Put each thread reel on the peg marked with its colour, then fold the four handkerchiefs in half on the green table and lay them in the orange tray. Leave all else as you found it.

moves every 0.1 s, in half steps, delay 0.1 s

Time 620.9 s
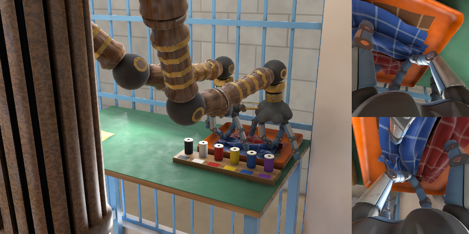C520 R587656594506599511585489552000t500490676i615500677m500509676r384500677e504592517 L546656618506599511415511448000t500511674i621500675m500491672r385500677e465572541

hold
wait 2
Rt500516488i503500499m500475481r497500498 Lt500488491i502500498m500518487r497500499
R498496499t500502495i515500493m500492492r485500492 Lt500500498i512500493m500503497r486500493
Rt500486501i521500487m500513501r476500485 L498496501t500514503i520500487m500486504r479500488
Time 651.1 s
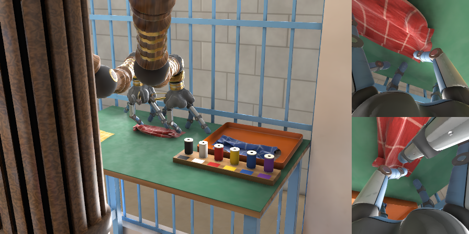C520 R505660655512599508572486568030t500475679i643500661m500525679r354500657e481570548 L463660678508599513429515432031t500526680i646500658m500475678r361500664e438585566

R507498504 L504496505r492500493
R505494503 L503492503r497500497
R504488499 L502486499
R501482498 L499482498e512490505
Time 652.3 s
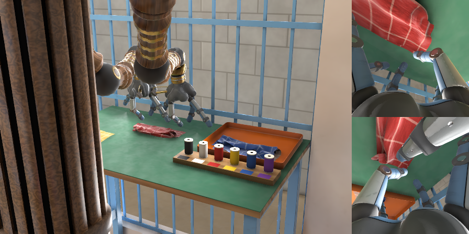C520 R506653656512599508572485568030t500476678i643500661m500525679r354500657e480570548 L464653679508599513429515432030t500525679i646500658m500475678r354500657e440584566

hold
hold
R500498494 L498498494
R498498492 L497498490
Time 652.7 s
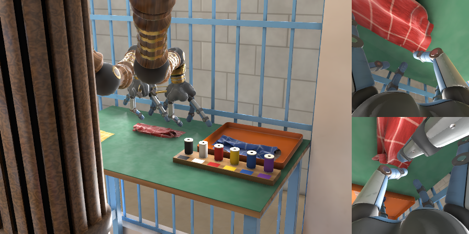C520 R506653656512599508572485568030t500476678i643500661m500525679r354500657e480571547 L464653679508599513429515432030t500525679i646500658m500475678r354500657e440584566

R495500489 L495500489
R492500486 L493500489
R492500486 L492500488
R494500485 L492500488
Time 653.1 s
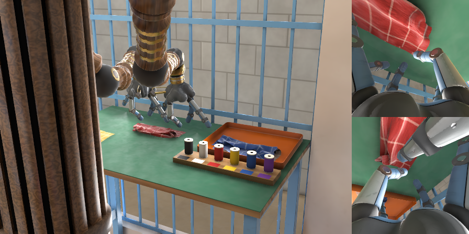C520 R505653654513599508572485568030t500476678i643500661m500525679r354500657e479573545 L463653677508599513429515432030t500525679i646500658m500475678r354500657e438586564

R494502485 L492502488
R494502485 L494502487
R492504488 L497502490
R495506491 L498504492
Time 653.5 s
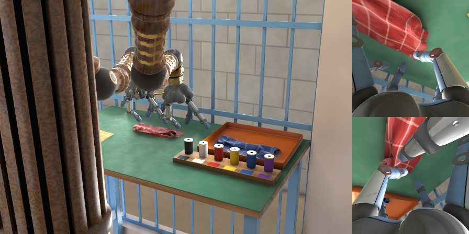C520 R504654651513599508572485568030t500476678i643500661m500525679r354500657e478575542 L461654675508599513428515432030t500525679i646500658m500475678r354500657e437587562

R498508494 L496508495
R501510496 L499512496
R501512498 L499512498
R501512498 L499512498
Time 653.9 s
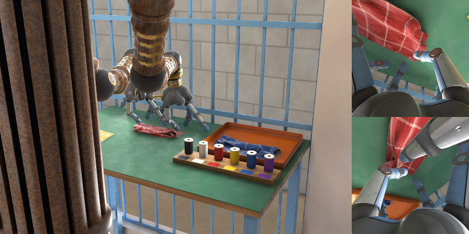C520 R503657651513599508572485568030t500476678i643500661m500525679r354500657e478575542 L461657675508599513429515432030t500525679i646500658m500475678r354500657e436588562

R501510498 L501512496
R501508496 L501510496
R499508496 L501508498
R499506496 L499504498
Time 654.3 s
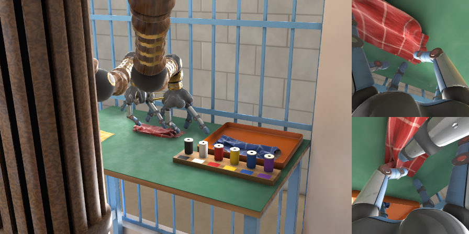C520 R503659651513599508572486568030t500476678i643500661m500525679r354500657e479575542 L461660675508599513429515432030t500525679i646500658m500475678r354500657e435588562

R502502499 L502500499
R502500501 L502500501
R505498505t500499501 L503498503
R508498506 L506498507
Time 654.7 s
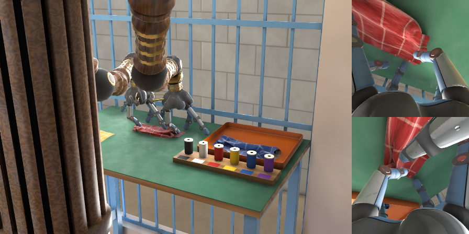C520 R504660652512599508572486568030t500476678i643500661m500525679r354500657e479574544 L461660675508599513429515432029t500524678i646500658m500475678r354500657e436587563

R508500506t500499501 L506498509
R508500506 L506498507
R508500506 L506498507
R508500506 L506498509t500501501
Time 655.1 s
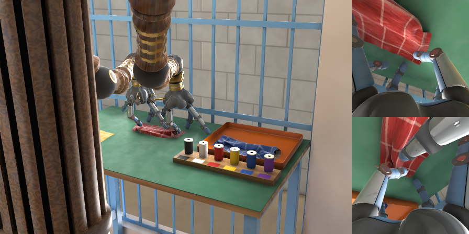C520 R505660654512599508572486568030t500475679i643500661m500525679r354500657e480572546 L462660677508599513429515432029t500524678i646500658m500475678r354500657e437586566

R508500506 L506498509
R508500506 L504498507
R508500506 L504500507
R508500506 L506500507
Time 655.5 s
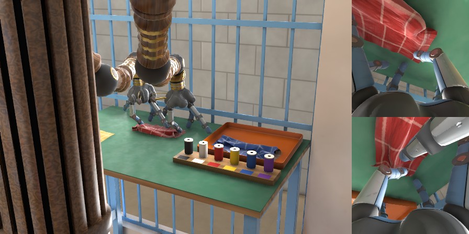C520 R506660656512599508572486568030t500475679i643500661m500525679r354500657e482569549 L463660680508599513429515432030t500525679i646500658m500475678r354500657e438584568

R508500506 L506500507
R508500506 L506500507
R508500506 L506500507
R508500506 L506500509
